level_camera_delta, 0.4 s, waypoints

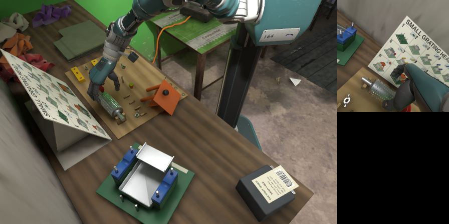R -240 630 620, 0 100 -1, -75 -1 -66, 70, tips 15 4 125, 23 89 125, 7 89 125, -10 40 66, -21 39 60. Base. Camera 1556, -1 77 64, 100 2 0

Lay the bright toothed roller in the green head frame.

R484538519501504499500t500500500i500500500m500500500r499500500l500500500 B500500500
